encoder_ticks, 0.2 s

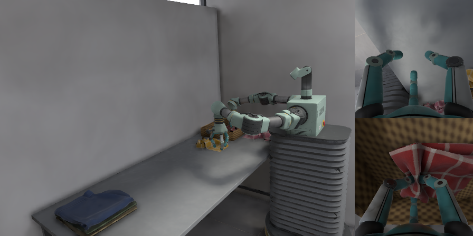R joints 95 17 -122 34 -96 94 -164, 673 -291 811, 0 -10 -99, 86 -50 5, 33, tips 0 -5 144, 9 11 146, -47 27 147. L joints 117 77 -106 107 -123 121 0, 400 453 930, 0 0 -100, 98 20 0, 55, tips 0 35 147, 31 -18 146, -31 -18 146. Torso joints 254. Base. Camera -365 1760 1492, 62 -75 -24, -78 -62 -8
3128,2246,664,2439,955,3122,177,33,0,-5,144,9,11,146,-47,27,147,3384,2921,841,3270,651,3429,2050,55,0,35,147,31,-18,146,-31,-18,146,254,0,0,2048

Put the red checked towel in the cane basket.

3128,2247,664,2441,955,3121,178,18,0,-12,143,13,7,142,-36,21,147,3384,2921,841,3270,652,3429,2050,55,0,36,147,31,-18,146,-31,-18,146,254,0,0,2048
